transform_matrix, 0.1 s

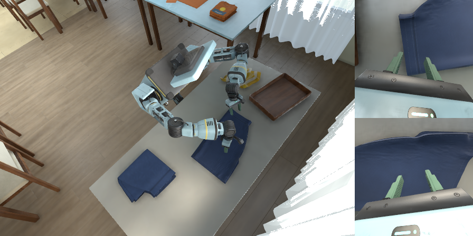R 662 -111 67, 10 -7 -99, 34 -94 10, 58. L 537 150 65, 31 -7 -95, -32 -95 -3, 56. Base. Camera 944 -663 1404, -43 32 -84, 72 69 -11
right matrix: 0.935 0.339 0.104 0.662 0.347 -0.935 -0.073 -0.111 0.072 0.104 -0.992 0.067; gripper: 0.058
left matrix: 0.896 -0.320 0.309 0.537 -0.313 -0.947 -0.073 0.150 0.316 -0.032 -0.948 0.065; gripper: 0.056
base: 0.000 0.000 0.000

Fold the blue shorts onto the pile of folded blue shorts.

right matrix: 0.973 0.223 0.066 0.650 0.228 -0.970 -0.085 -0.091 0.045 0.098 -0.994 0.060
left matrix: 0.921 -0.206 0.331 0.522 -0.190 -0.979 -0.079 0.152 0.341 0.010 -0.940 0.058
